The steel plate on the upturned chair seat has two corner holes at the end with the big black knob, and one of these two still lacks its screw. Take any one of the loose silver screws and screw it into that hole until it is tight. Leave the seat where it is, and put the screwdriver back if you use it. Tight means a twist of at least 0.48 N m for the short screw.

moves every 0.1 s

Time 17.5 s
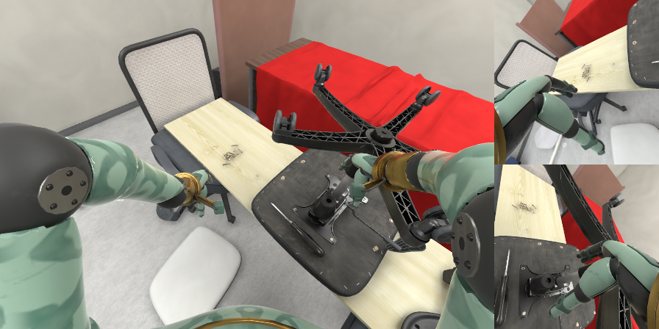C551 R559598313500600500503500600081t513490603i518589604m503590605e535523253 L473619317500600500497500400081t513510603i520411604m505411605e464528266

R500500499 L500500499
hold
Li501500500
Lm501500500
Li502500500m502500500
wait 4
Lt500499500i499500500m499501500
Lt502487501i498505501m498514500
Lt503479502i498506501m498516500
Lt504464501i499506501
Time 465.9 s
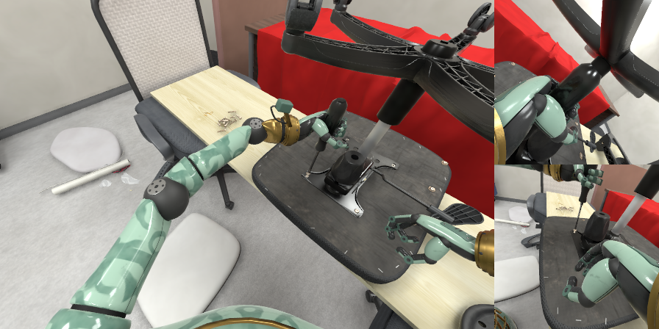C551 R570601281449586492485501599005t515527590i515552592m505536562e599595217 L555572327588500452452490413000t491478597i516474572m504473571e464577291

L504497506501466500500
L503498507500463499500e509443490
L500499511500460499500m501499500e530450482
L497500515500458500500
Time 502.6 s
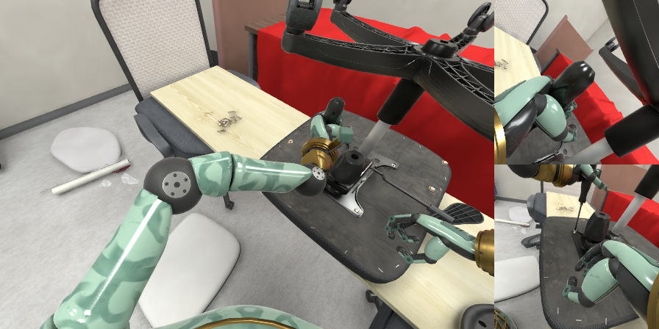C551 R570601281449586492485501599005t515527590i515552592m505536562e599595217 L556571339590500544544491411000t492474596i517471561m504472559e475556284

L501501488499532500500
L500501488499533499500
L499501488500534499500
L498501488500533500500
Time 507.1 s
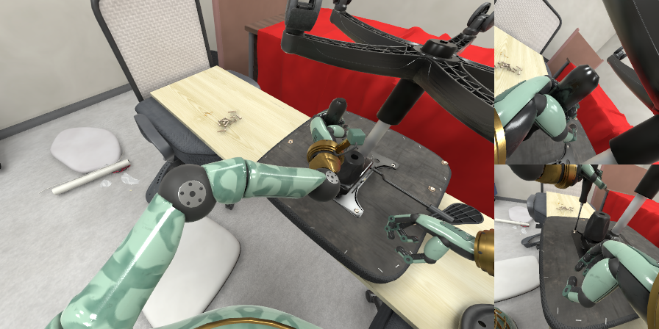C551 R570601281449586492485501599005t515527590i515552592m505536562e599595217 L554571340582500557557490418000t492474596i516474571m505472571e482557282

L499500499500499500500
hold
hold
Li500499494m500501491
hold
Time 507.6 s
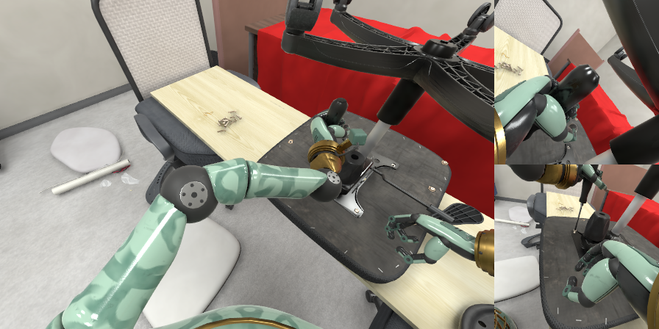C551 R570601281449586492485501599005t515527590i515552592m505536562e599595217 L554571340582500558557490419000t492474596i516474570m505473569e482557282

Li500499494m500500491
Li500499494m500499493
Li500499494m500498493
Li500499493m500498492
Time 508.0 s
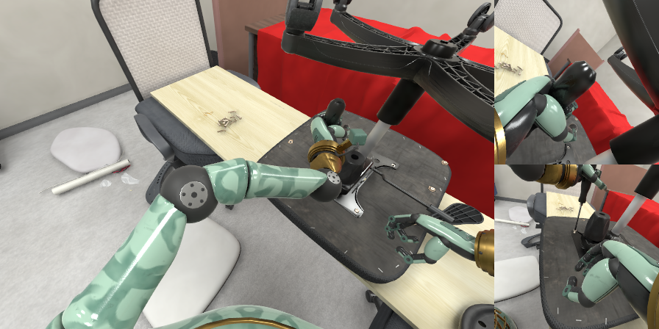C551 R570601281449586492485501599005t515527590i515552592m505536562e599595217 L554571340582500557557490419000t492474596i516472563m505472561e482557282

Li500498494
Li500498494m500498493
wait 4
L499500500
hold
hold
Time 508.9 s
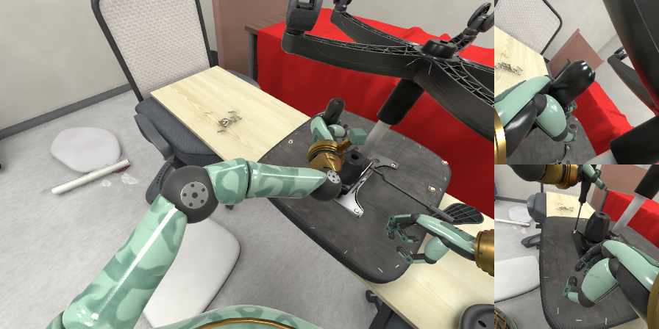C551 R570601281449586492485501599005t515527590i515552592m505536562e599595217 L554571341582501557557491419000t492474596i516472561m505472559e482557282

hold
L500500497500507499500
L501500495500515499500
L501500492500523499500
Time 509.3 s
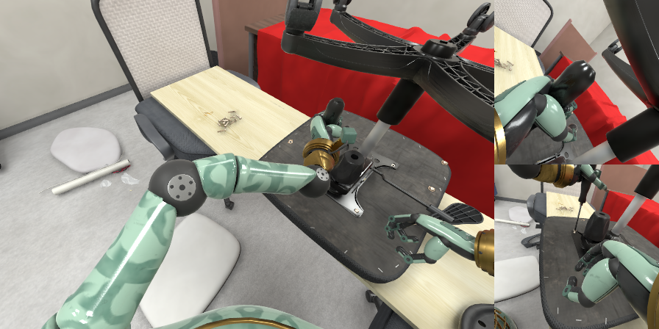C551 R570601281449586492485501599005t515527590i515552592m505536562e599595217 L555571339590500544544490411000t492474596i516472561m505472559e478556283

L502501490500529499500
L501501489500532500500
L501501487500534500500
L499501487500534499500
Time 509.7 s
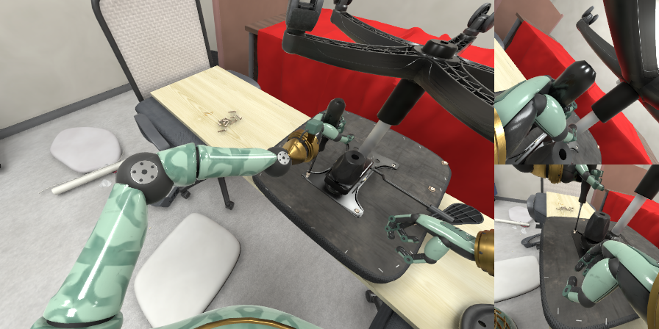C551 R570601281449586492485501599005t515527590i515552592m505536562e599595217 L557571333600500497497490401000t492474596i516472561m505472559e465559289

L497501488500533499500
L495501490500532500500
L494501492500531500500
L494501493500526499500
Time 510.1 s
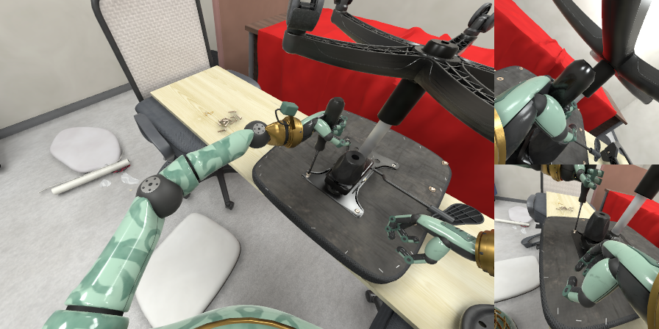C551 R571601281449586492485501599005t515527590i515552592m505536562e599595217 L555571328588501452452490413000t492474596i516472561m505472559e464576291

L494501493499519498500
L496501494499510499500
L498501496500504499500
hold
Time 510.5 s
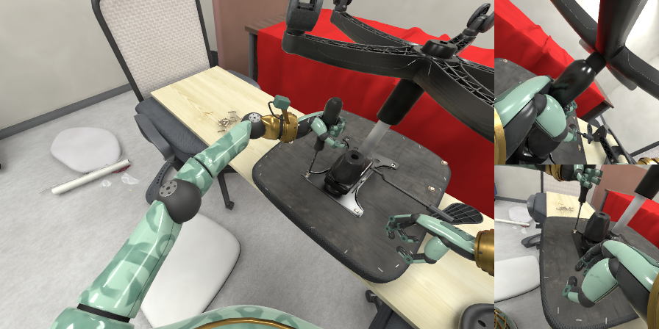C551 R570601281449586492485501599005t515527590i515552592m505536562e599595217 L554572326580501440441490420000t492474596i516472561m505472559e472576290

hold
Li500502505m500501507
Li500502506m500499510
Li500501506m500497512
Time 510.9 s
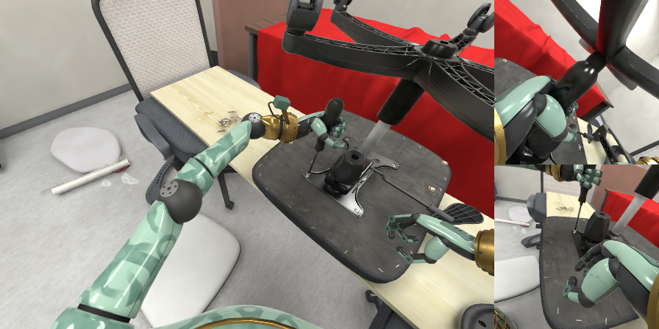C551 R570601281449586492485501599005t515527590i515552592m505536562e599595217 L554572326580501440441490420000t492474596i516473565m505473564e472576289

Li500500506m500496512
Li500501506m500501506
Li500501504m500503501
Li500501501m500503497
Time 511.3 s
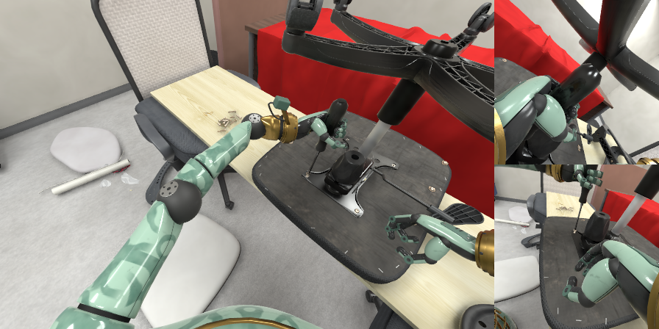C551 R570601281449586492485501599005t515527590i515552592m505536562e599595217 L554572326580500440441490420000t492474596i516474572m505473574e472576289

Li500500499m500501497
hold
Lm500499499
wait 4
L498500497
L498500496
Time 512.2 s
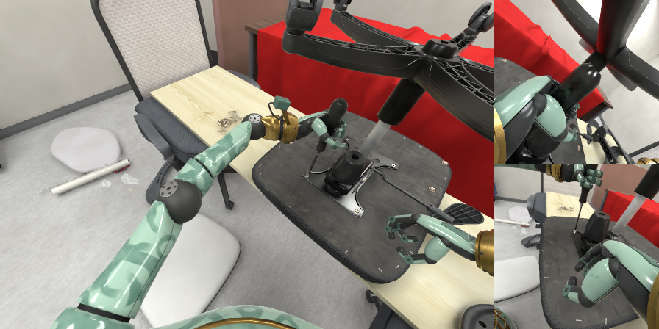C551 R570601281449586492485501599005t515527590i515552592m505536562e599595217 L554572326580500440441490420000t492474596i516474571m505472571e472576289

hold
hold
hold
L500499501500491500500
L502499503500481500500
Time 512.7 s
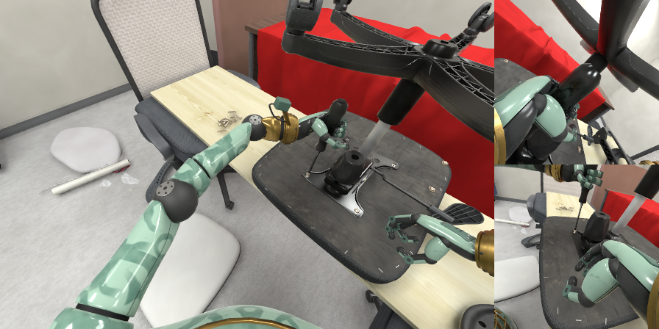C551 R570601281449586492485501599005t515527590i515552592m505536562e599595217 L554572326581500442442490419000t492474596i516474571m505472571e468577290

L502499505500473500500
L504497506500467500500
L503497507500463499500e510444491
L500499512500460499500
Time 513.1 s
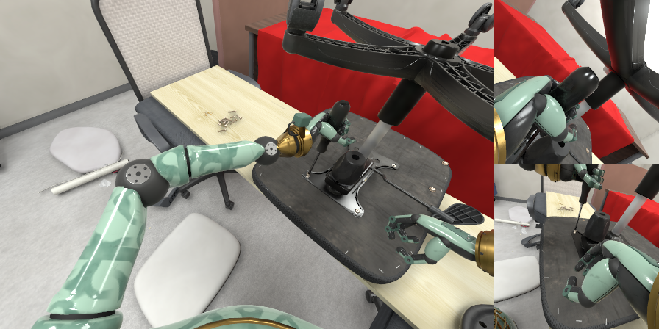C551 R570601281449586492485501599005t515527590i515552592m505536562e599595217 L557571331599500488488490401000t492474596i516474571m505472571e462562290

L497501515501458500500
L495500514501458500500e547486478
L495500510500465501500e538506486
L496501506500474501500e528517493
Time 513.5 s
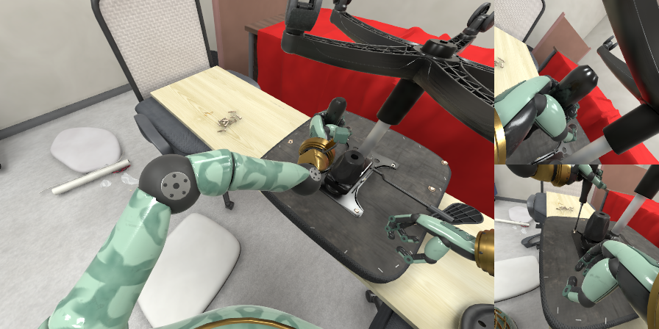C551 R570601281449586492485501599005t515527590i515552592m505536562e599595217 L555571339591499541541491409000t492474596i516474571m505472571e478554282

L497501502499485500500e518515497
L498501499499494500500
hold
hold
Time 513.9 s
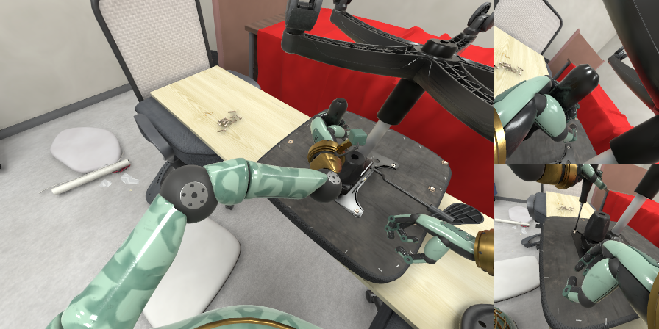C551 R570601281449586492485501599005t515527590i515552592m505536562e599595217 L554571340582500558557490419000t492474596i516474571m505472571e482557281

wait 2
L499499500
hold
L499500499
hold
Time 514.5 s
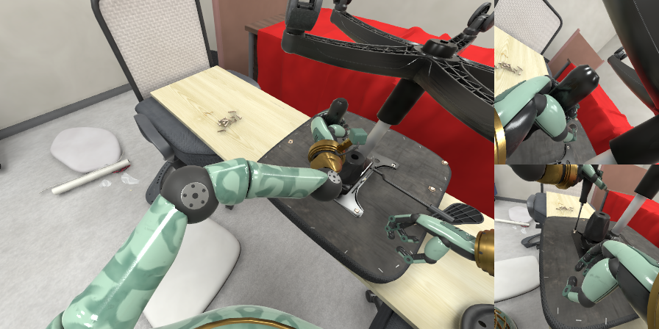C551 R570601281449586492485501599005t515527590i515552592m505536562e599595217 L555571341582500558557490419000t492474596i516474571m505472571e482557281

L499500499
hold
Li500499494m500501491
Lm500501490
Li500499494m500500491
Li500498494m500499491
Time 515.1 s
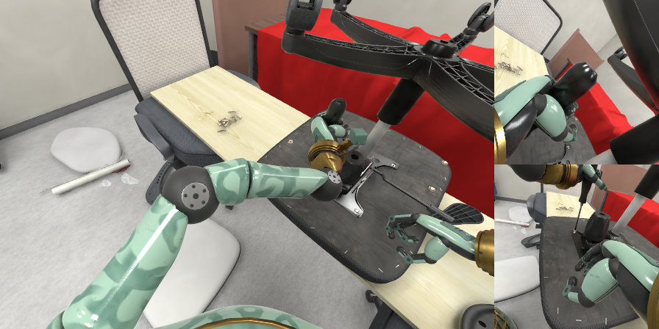C551 R570601281449586492485501599005t515527590i515552592m505536562e599595217 L555571341582500558557490419000t492474596i516473566m505473564e483557281

Li500499494m499499491
Li500498494m499499491
Li500498494m499499492
Lm500498493
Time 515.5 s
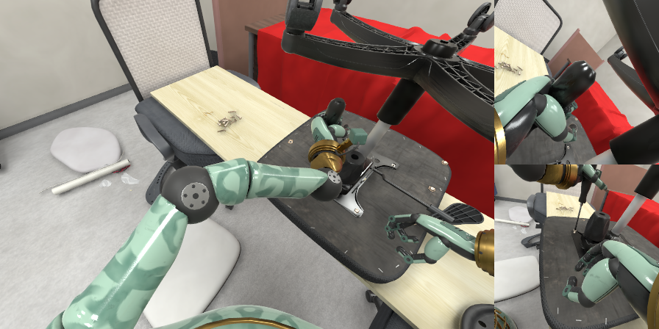C551 R570601281449586492485501599005t515527590i515552592m505536562e599595217 L555571341582500557557490419000t492474596i516472563m504473559e483557281

Li500498494
hold
hold
L500500497500507499500
L501500495500515499500
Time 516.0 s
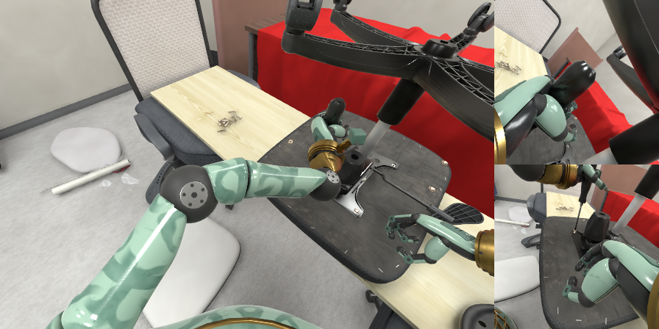C551 R570601281449586492485501599005t515527590i515552592m505536562e599595217 L555571341583500556556491418000t492474596i516472562m504473559e481557282

L501501492500523500500
L502501490500530500500
L501501489500532499500
L500501488500533499500
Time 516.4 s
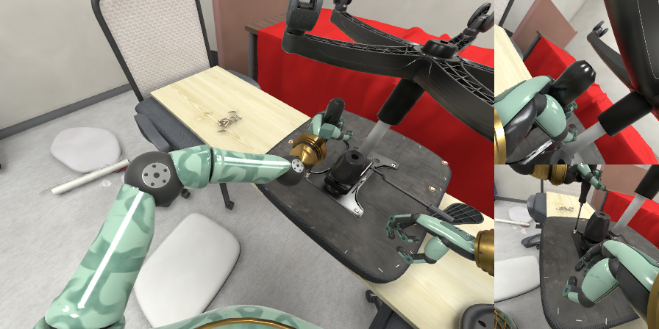C551 R570601281449586492485501599005t515527590i515552592m505536562e599595217 L557571336599500516516490402000t492474596i516472562m504473559e469557287

L499501487500534499500
L498501488500533500500
L496501490500532500500
L494501492500531500500
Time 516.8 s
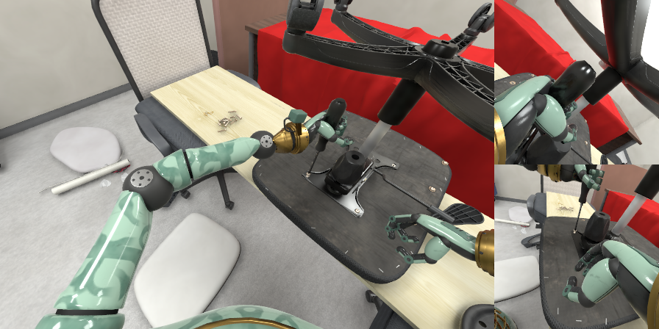C551 R571601281449586492485501599005t515527590i515552592m505536562e599595217 L557571329594501467467490406000t492474596i516472562m504473559e462573291

L493501493499526499500
L494501492499519498500
L496501494500510498500
hold
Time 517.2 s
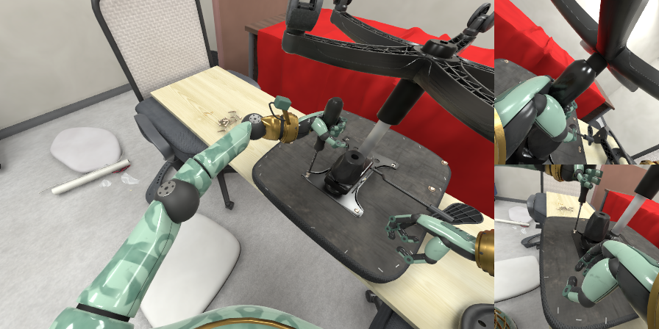C551 R570601281449586492485501599005t515527590i515552592m505536562e599595217 L554571326581501442442490419000t492474596i516472562m504473559e472576290

L499501498499501499500
hold
hold
Li500502505m500502507
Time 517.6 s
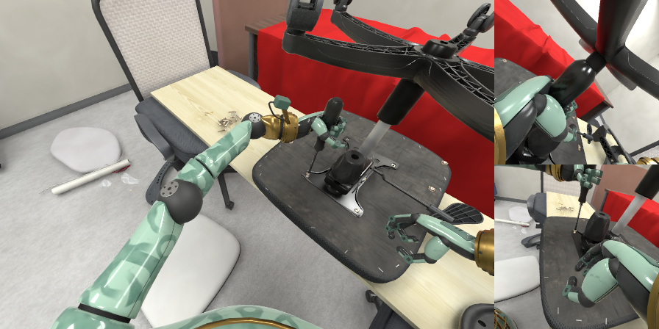C551 R570601281449586492485501599005t515527590i515552592m505536562e599595217 L554572326580501440441490420000t492474596i516472562m504473559e473576290

Li500502506m500499510
Li500501506m500497512
Li500500507m500496512
Li500500506m500501506
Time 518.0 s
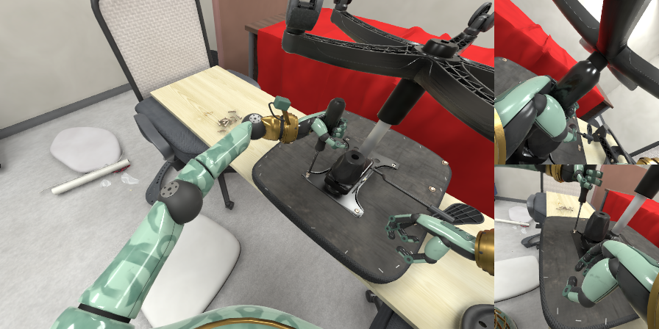C551 R570601281449586492485501599005t515527590i515552592m505536562e599595217 L554572326580500440441490420000t492474596i516474568m504472569e472576289

Li500501504m500503501
Li500501500m500502497
hold
Li500500499m500499499
hold
Lm500499500
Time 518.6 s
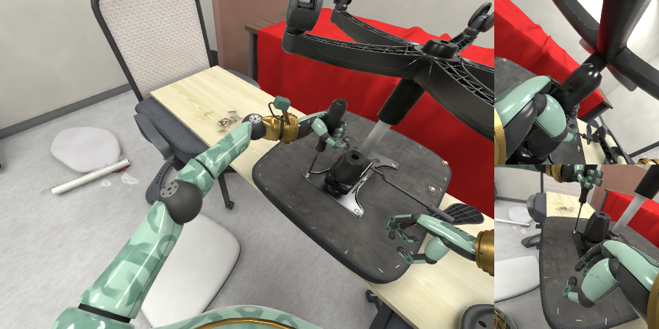C551 R570601281449586492485501599005t515527590i515552592m505536562e599595217 L554572326580500440441490420000t492474596i516474572m504473571e472576289

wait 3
L498500497
L497500496
hold
hold
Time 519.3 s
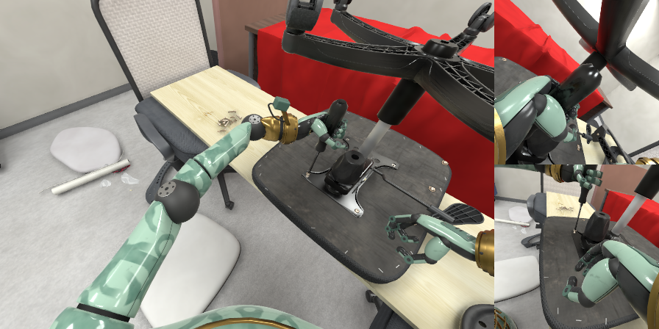C551 R570601281449586492485501599005t515527590i515552592m505536562e599595217 L554572326580500440441490420000t492474596i516474572m504473571e471577289

hold
L500499501500491500500
L502499503501481501500
L503498505501473500500
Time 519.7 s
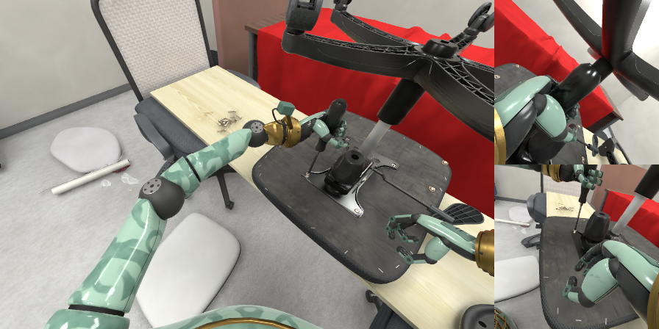C551 R570601281449586492485501599005t515527590i515552592m505536562e599595217 L555572328590501457457490410000t492474596i516474572m504473571e464577291

L504497506500467499500
L503498507500463499500e510441490
L500499512500460499500e531447481
L497501515500458500500e544465476
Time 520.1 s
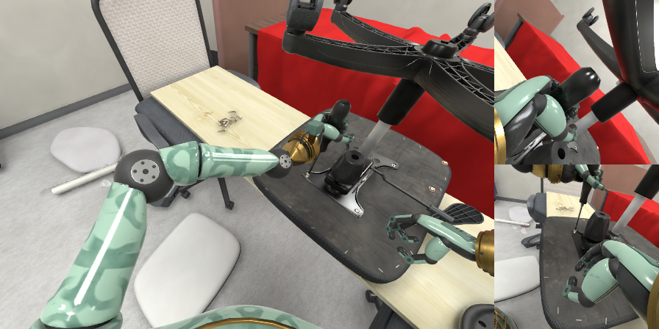C551 R570601281449586492485501599005t515527590i515552592m505536562e599595217 L557571334599499512512490401000t492474596i516474572m504473571e466557288

L495500514501458500500e545489479
L495500510501465501500e536509488
L496501506499474501500e527518494
L497501503499485500500e517515497
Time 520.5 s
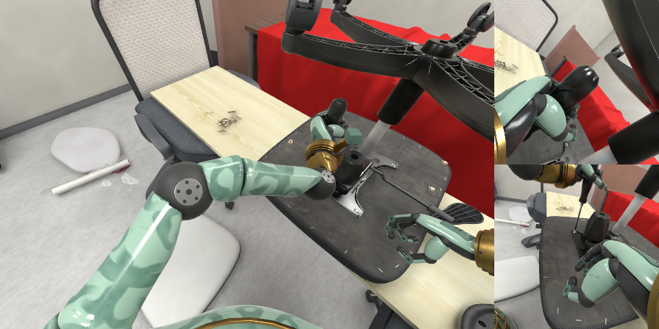C551 R570601281449586492485501599005t515527590i515552592m505536562e599595217 L554571340583500555555491417000t492474596i516474572m504473571e480556282

hold
L499500498500499500500
hold
hold
Li500499494m500500491
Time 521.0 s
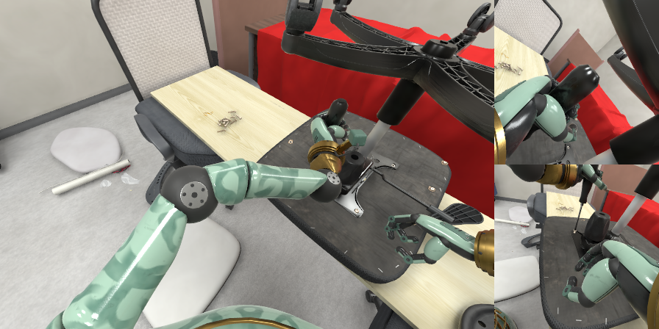C551 R570601281449586492485501599005t515527590i515552592m505536562e599595217 L554571340582500557557491419000t492474596i516474572m504473571e482558282

Lm500501491
Li500499494m500500491
Li500498494m501500490
Li500499494m501500490
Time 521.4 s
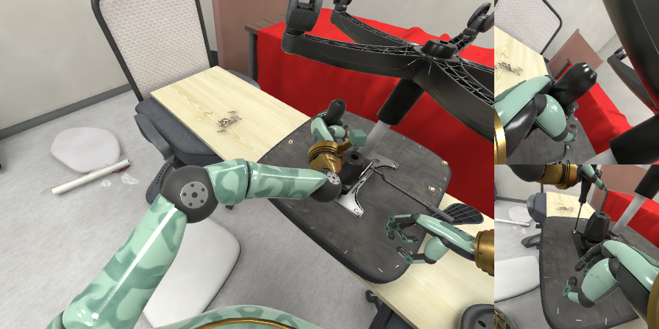C551 R570601281449586492485501599005t515527590i515552592m505536562e599595217 L555571340582500557557491418000t492474596i516473566m504473562e482558282

Li500499494m501499490
Li500499494
Li500498494
hold
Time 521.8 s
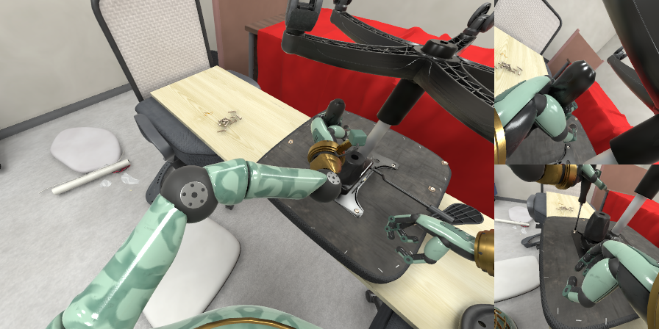C551 R570601281449586492485501599005t515527590i515552592m505536562e599595217 L555572340582500557557491418000t492474596i516473563m505474559e482557282

hold
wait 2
L499499500
hold
hold
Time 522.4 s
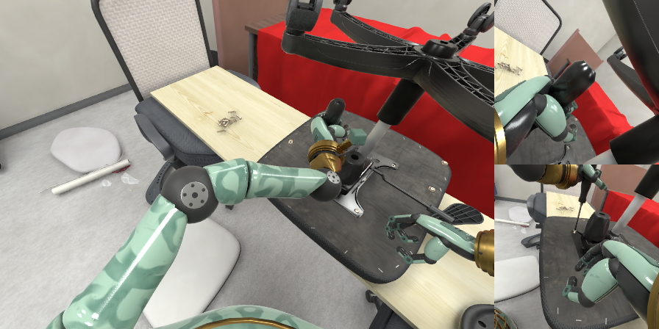C551 R570601281449586492485501599005t515527590i515552592m505536562e599595217 L555571341582500557557491418000t492474596i516472563m505474558e482558281

hold
L500500497500507499500
L501500495500515499500
L501500492500523500500
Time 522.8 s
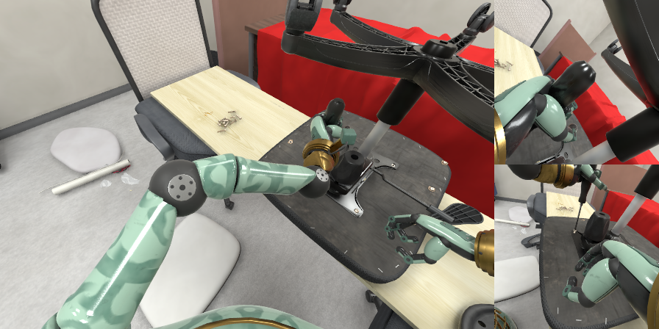C551 R570601281449586492485501599005t515527590i515552592m505536562e599595217 L556571339590500544544491410000t492474596i516472563m505474558e478557283

L502501490499529500500
L501501488499532499500
L500501487500533499500
L499501488500533500500
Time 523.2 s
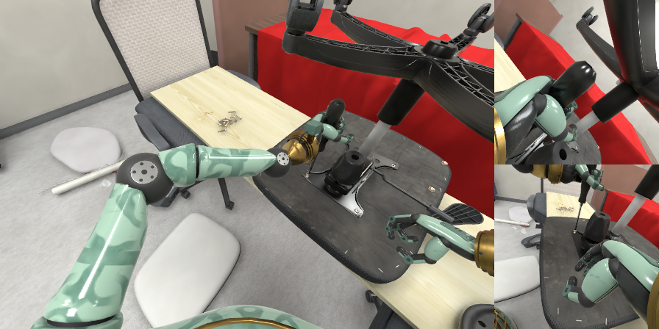C551 R570601281449586492485501599005t515527590i515552592m505536562e599595217 L557571333600500497497491400000t492474596i516472563m505474558e465559289

L498501489500533500500
L496501490500533500500
L493501491499531500500
L493501492499526499500
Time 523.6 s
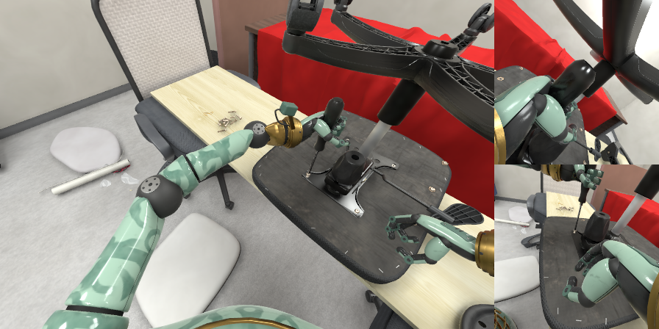C551 R571601281449586492485501599005t515527590i515552592m505536562e599595217 L555572328588502452452490413000t492474596i516472562m505474558e464576291

L495501492499519498500
L497501494499510498500
hold
L499501498500501499500
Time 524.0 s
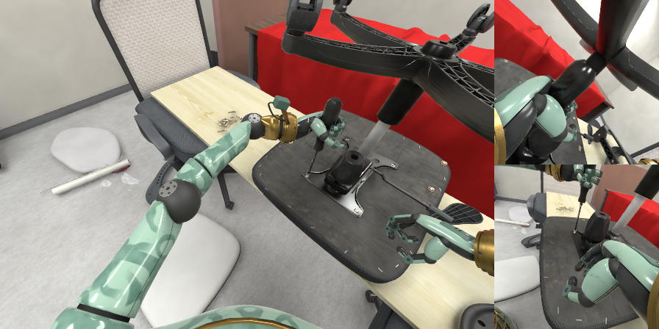C551 R570601281449586492485501599005t515527590i515552592m505536562e599595217 L554572327581501441441490420000t492474596i516472562m505474558e472576290

hold
hold
Li500502505m500502507
Lm500499510
Li500501506m500497513
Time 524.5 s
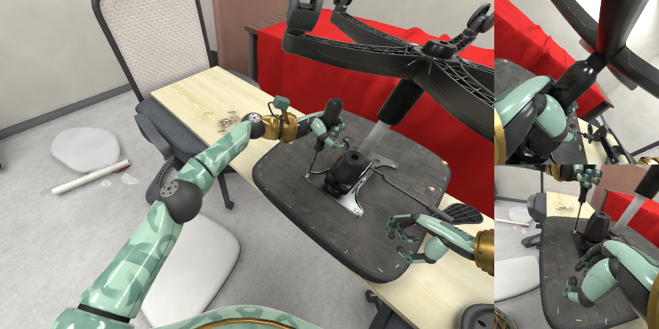C551 R570601281449586492485501599005t515527590i515552592m505536562e599595217 L554572326580501440441490420000t492474596i516474566m505475563e472576289

Li500500506m500496512
Li500500506m500501507
Li500500503m500501501
Lm499501497
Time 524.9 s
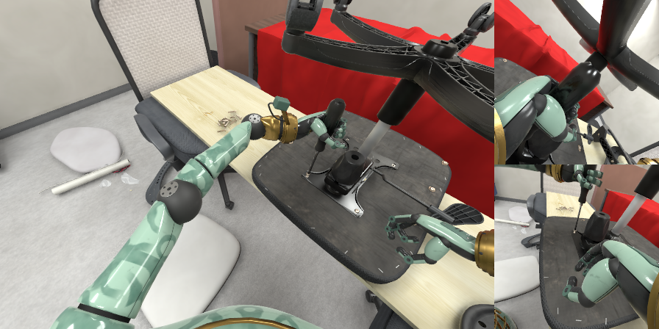C551 R570601281449586492485501599005t515527590i515552592m505536562e599595217 L554572326580500440441490420000t492474596i516474572m505473574e472576289

Li500500499m499499497
hold
hold
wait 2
L498500496
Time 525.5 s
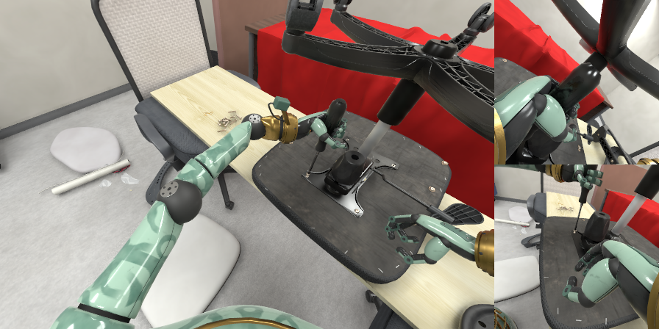C551 R570601281449586492485501599005t515527590i515552592m505536562e599595217 L554572326580500440441490420000t492474596i516474572m504473571e472576289

hold
hold
L498499497
hold
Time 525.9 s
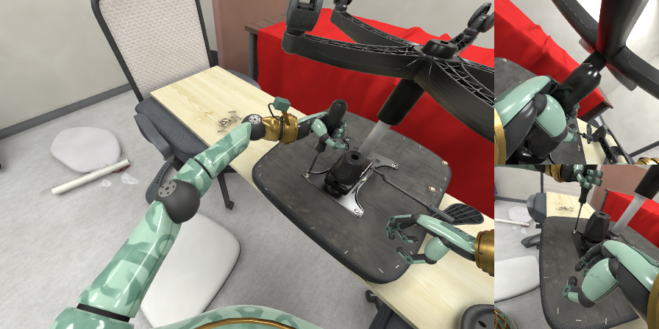C551 R570601281449586492485501599005t515527590i515552592m505536562e599595217 L554572326580500440441490420000t492474596i516474572m504473571e471577289

hold
L500500501500491500500
L502499503500481500500
L503498505500473500500
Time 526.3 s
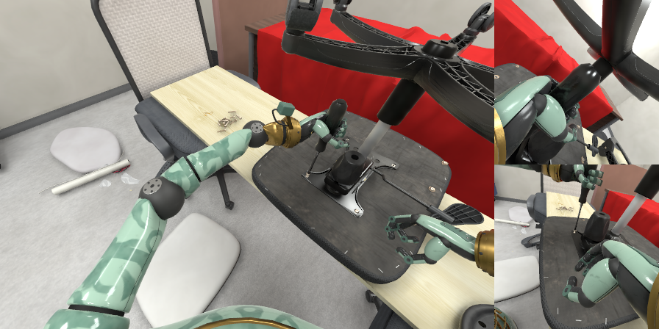C551 R570601281449586492485501599005t515527590i515552592m505536562e599595217 L555572328590501457457490410000t492474596i516474572m504473571e464577291

L504497506500467499500
L503498507500463499500e509445491
L500499512500460499500
L497501515500458500500
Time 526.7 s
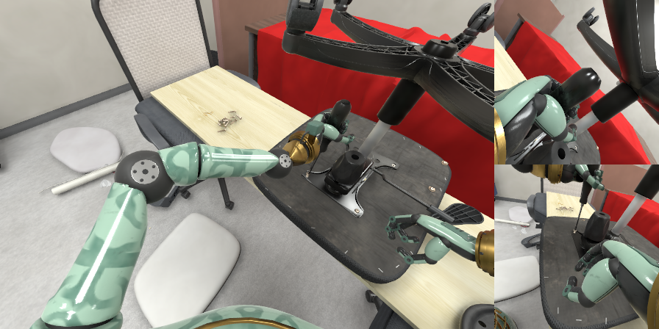C551 R570601281449586492485501599005t515527590i515552592m505536562e599595217 L557571333600499504504490401000t492474596i516474572m504473571e466557288

L495499514501458501500
L495500510501465501500e539505485
L496501505500474500500e527519494
L497501502499485500500e517515497
